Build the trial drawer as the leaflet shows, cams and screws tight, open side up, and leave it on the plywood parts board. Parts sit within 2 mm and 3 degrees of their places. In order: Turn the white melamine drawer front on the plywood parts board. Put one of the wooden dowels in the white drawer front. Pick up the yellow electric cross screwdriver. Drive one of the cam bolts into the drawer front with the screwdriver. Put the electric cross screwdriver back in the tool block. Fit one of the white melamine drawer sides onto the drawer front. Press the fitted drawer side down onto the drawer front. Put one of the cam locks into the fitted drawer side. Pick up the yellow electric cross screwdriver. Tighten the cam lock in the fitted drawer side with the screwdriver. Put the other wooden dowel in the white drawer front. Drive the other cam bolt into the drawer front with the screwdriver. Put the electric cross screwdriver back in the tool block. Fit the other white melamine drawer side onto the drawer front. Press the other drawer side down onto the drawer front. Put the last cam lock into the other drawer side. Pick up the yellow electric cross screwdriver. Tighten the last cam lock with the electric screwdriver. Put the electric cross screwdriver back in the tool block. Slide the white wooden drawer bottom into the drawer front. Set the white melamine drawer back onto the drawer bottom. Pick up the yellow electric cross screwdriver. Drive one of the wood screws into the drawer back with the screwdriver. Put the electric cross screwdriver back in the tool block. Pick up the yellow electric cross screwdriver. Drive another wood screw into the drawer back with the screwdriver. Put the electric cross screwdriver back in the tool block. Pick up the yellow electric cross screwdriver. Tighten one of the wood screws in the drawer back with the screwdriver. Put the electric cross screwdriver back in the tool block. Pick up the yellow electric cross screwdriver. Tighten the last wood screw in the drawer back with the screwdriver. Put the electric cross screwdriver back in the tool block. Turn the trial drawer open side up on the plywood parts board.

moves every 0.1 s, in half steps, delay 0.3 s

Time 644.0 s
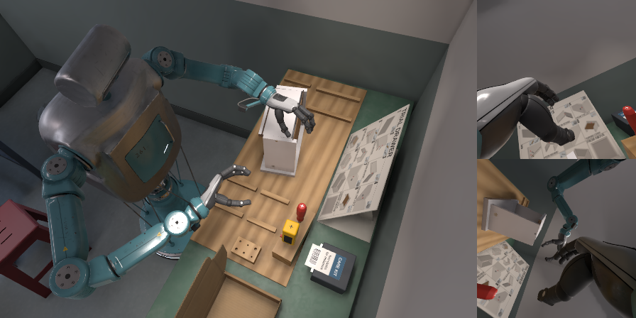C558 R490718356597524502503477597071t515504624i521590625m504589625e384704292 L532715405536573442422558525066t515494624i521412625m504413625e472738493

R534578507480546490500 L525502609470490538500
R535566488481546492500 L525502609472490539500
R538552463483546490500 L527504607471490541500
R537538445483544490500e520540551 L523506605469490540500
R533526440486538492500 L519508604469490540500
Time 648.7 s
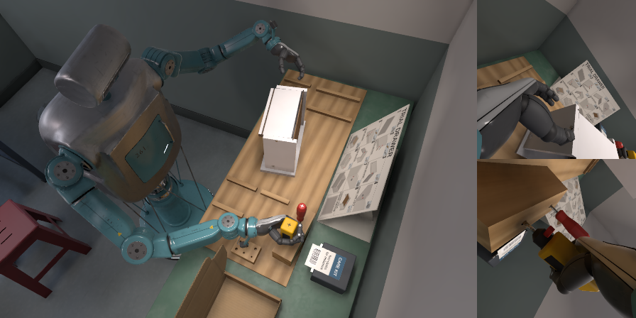C558 R527748324574499433567500574000t520550609i523557617m505541601e406738322 L534732484502515401412453491066t515494624i521412625m504413625e444741521

Ri495483488 Lt544467493i503471493m500480502
Ri495484489 Lt555442477i504458483m500456494
Lt537424459i505457475m500448484
Lt500428454i503473480m500460480
Lt485453468i502486487m500480486
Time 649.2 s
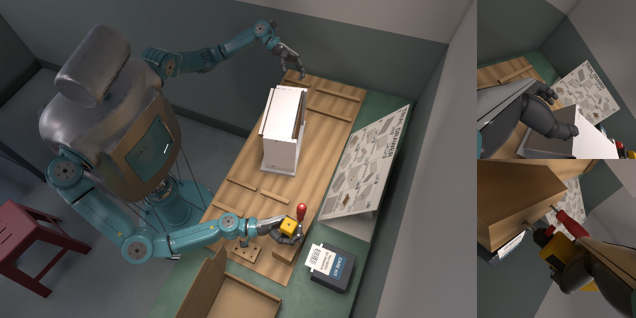C558 R527748323574499433567500574000t520553601i524553615m505540599e406738322 L534732484502515401412453491069t534487625i522401624m504406626e444741521

Lt486479486i501496496m500492493
Lt494498500i496511511m500507505
Lt496515510i491542527m499546519
Lt487530513i490574528m500591501
Lt475542507i495579514m502592464
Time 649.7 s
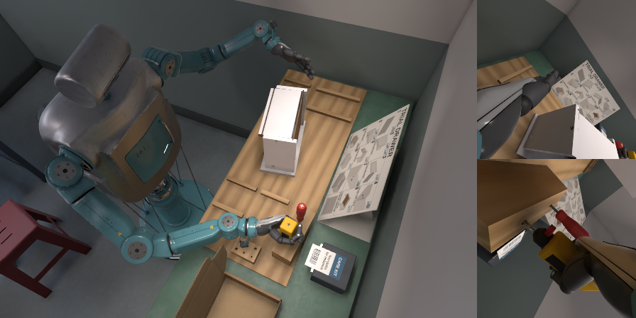C558 R527748324574499433567500574000t520554600i524552614m505540599e406738322 L534732484502515401412453491029t561399576i526358599m504352608e444741521

Lt467543495i499553502m503559453
Lm502519465
Lt487515494i500507499
Lt495504498m500501494
Lt499502499i500503499m500500496
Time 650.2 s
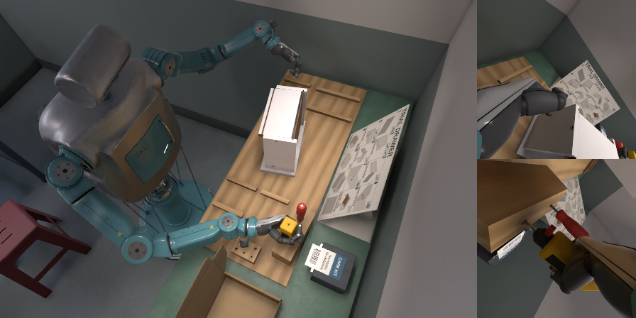C558 R527748324574499433567500574000t520554600i524552614m505540599e406738323 L534732484502515401412453491000t536438587i517442627m505454589e444741521

Lt498502499i501504499
hold
Lt498502500
Lt499501500
R500498503
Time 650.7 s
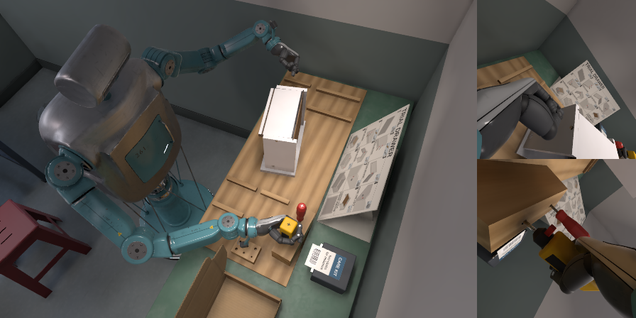C558 R527748324574499433567500574000t520554600i524552614m505540599e405738322 L534732484502515401412453491000t523454581i517450625m506456575e444741521

R499490502
R499476502
R500458500
R501444498
R500438497e509450467
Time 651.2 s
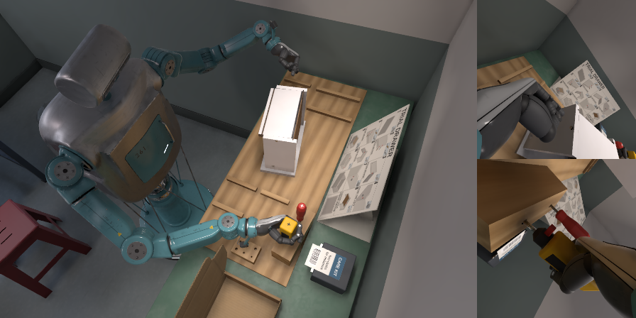C558 R527748324574499433567500574000t520554600i524552614m505540599e405738322 L534732484502515401412452491000t521456580i518452625m506456575e444741521

R500436497
R500434497
R494434515510504503500
R481432550529510504500
R469438574543516506500
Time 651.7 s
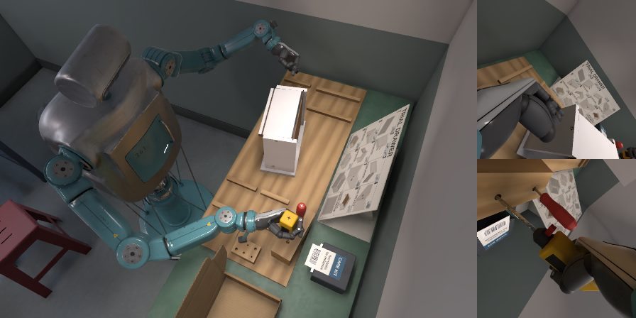C558 R527734324574499433567500574000t520554600i524552614m505540599e407729315 L534732484502515401412453491000t521456580i518452625m506456575e444741521

R464446578547518507500
R464470568549518508500e526502529
R463506552550518506500e515520530
R462534539550520506500e503536530
R461544534550520506500
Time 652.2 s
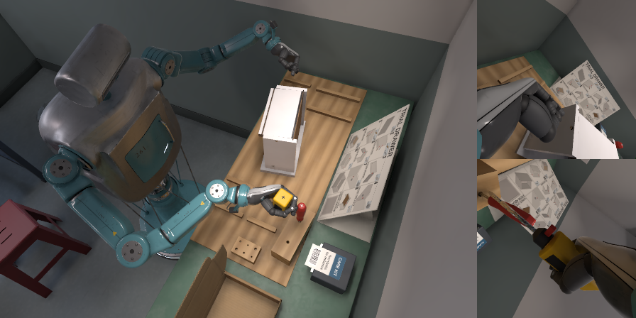C558 R521719336567519428574484565000t520554600i524552614m505540599e411722316 L534732484502515401412453491000t521456580i518452625m506456575e444741521

R465546532548520505500
R471544531548520505500
R483538530550518506500
R503528530549518508500
R516522529547518507500 L498504496
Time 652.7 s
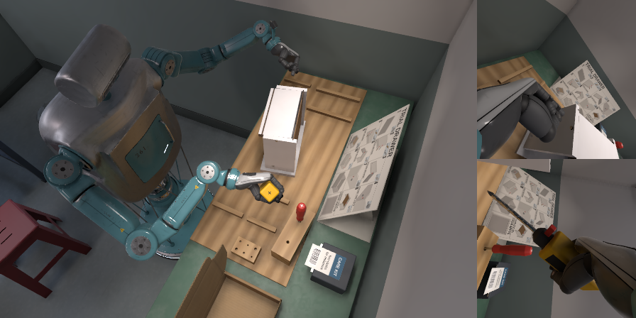C558 R511727347553554435585465540000t520554600i524552614m505540599e412731324 L534732484502515401412452491000t521456580i518452625m506456575e444741521

R522520528548518505500 L492514487
R517522524548518505500 L487522481
R507524517547518507500 L486524478
R490528510547518507500e493518517 L485522477
R467536501545518505500e476530500 L486518475
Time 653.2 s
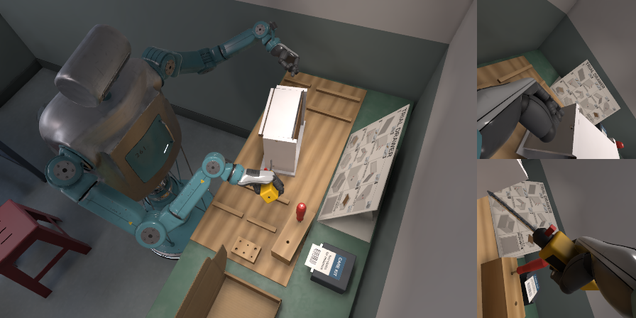C558 R511737356540581458591459507000t520554600i524552614m505540599e415736335 L534733483502515401412453491000t521456580i518452625m506456575e443742521

R462532505538514502500e472526487 L489510475
R478522524523508502500e488510496 L492504477
R494508533510504503500e503500510 L494502484
R501502523e506498509 L497502493
L500500497
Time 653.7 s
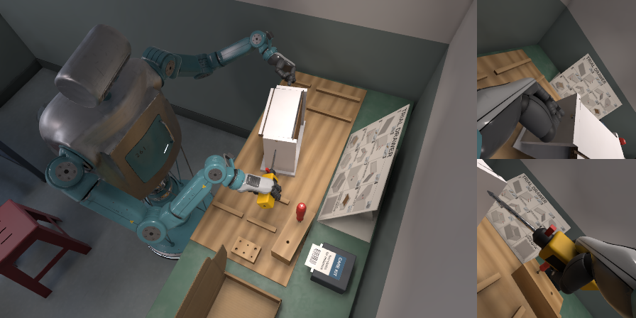C558 R507746360531594489592467477000t520554600i524552614m505540599e412742339 L530738476502515401412453491000t521456580i518452625m506456575e439746518

hold
hold
R496496509503502500500 L504504498
R494496518506504499500 L506506492
R497498518504504498500 L504506491
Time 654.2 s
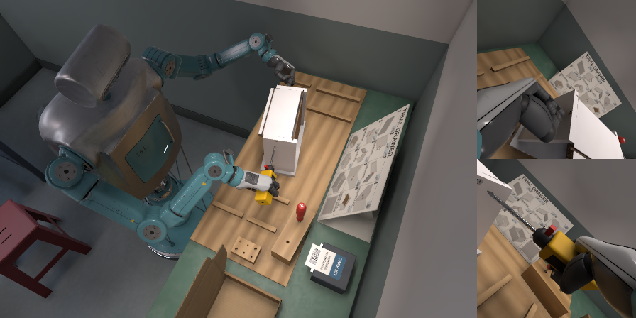C558 R506747364530595492591469474000t520554600i524552614m505540599e413742340 L530739474502515401412452491000t521456580i518452625m506456575e438747518

R501500513 L500504493
R504500508 L499500494
R505500503 L498500496
hold
L498500499
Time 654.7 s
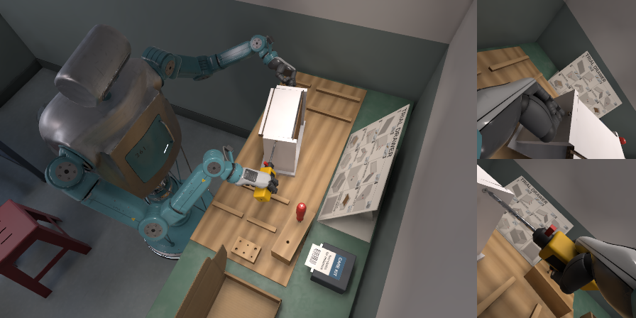C558 R506747367531595494590469471000t520554600i524552614m505540599e413743342 L530740473502515401412453491000t521456580i518452625m506456575e439747517

Li499500500
hold
hold
R497500500
hold
R499500502
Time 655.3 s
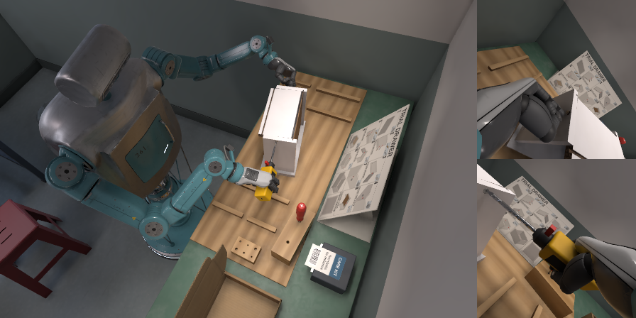C558 R506747368531595494590469471000t520554600i524552614m505540599e414742343 L530740472502515401412452491000t521456580i517452625m506456575e439747517

R502500501 Li500501500
hold
R500498503
R499496504
hold
